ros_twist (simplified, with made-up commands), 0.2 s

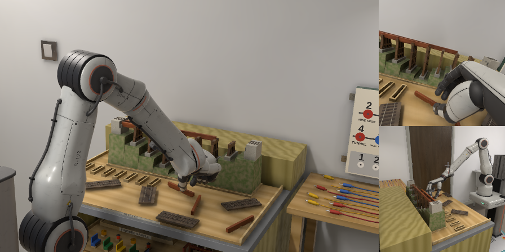R 665 -14 914, 31 38 -87, 95 -10 29, 17, tips 21 47 177, 33 86 178, 9 85 178, -14 57 94, -30 55 85. Base. Camera -714 -717 1597, 85 43 -30, 46 -89 3

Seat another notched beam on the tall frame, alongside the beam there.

twist: {linear: {x: 0.003, y: 0.004, z: -0.002}, angular: {x: -0.35, y: 0.37, z: -0.28}}
gripper: {position: 0.018}
thumb: {thumb_x: 0.000, thumb_y: 0.000, thumb_z: 0.000}
index: {index_x: 0.000, index_y: 0.000, index_z: 0.000}
middle: {middle_x: 0.000, middle_y: 0.000, middle_z: 0.000}
ring: {ring_x: 0.000, ring_y: 0.000, ring_z: 0.000}
little: {little_x: 0.000, little_y: 0.000, little_z: 0.000}
cmd_vel: {linear: {x: 0.000, y: 0.000}, angular: {z: 0.00}}
